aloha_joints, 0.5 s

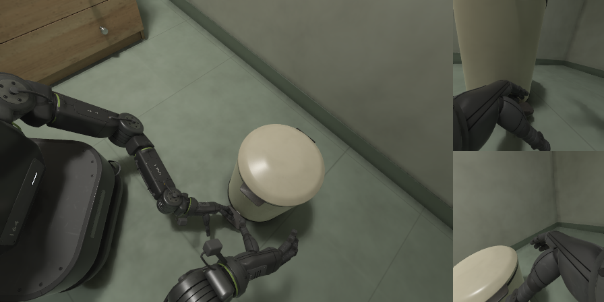R joints 74 32 -56 86 -126 47 -101, 686 -53 435, 26 78 -57, 97 -22 14, 81, tips 13 -15 101, 18 94 102, 3 94 103, -10 95 100, -23 92 83. L joints 35 17 -64 85 -20 -50 130, 601 -15 110, 49 -61 -62, -82 -56 -11, 81, tips 12 11 103, 18 -88 105, 3 -90 105, -10 -90 102, -23 -88 86. Torso joints 11. Camera 558 -106 925, 7 42 -90, 100 2 8
[0.617, 0.302, -1.122, 1.483, -0.342, -0.878, 2.263, 1.00, 0.012, 0.011, 0.103, 0.018, -0.088, 0.105, 0.003, -0.090, 0.105, -0.010, -0.090, 0.102, -0.023, -0.088, 0.086, 1.285, 0.558, -0.985, 1.496, -2.193, 0.816, -1.764, 1.00, 0.013, -0.015, 0.101, 0.018, 0.094, 0.102, 0.003, 0.094, 0.103, -0.010, 0.095, 0.100, -0.023, 0.092, 0.083, 0.011]

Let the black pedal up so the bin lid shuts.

[0.548, 0.458, -1.116, 1.857, -0.301, -1.076, 2.208, 1.00, 0.012, 0.011, 0.104, 0.018, -0.089, 0.105, 0.003, -0.089, 0.106, -0.010, -0.091, 0.102, -0.024, -0.087, 0.086, 1.286, 0.558, -0.985, 1.495, -2.193, 0.817, -1.764, 1.00, 0.013, -0.015, 0.101, 0.017, 0.094, 0.102, 0.003, 0.095, 0.103, -0.010, 0.095, 0.099, -0.023, 0.093, 0.082, 0.011]
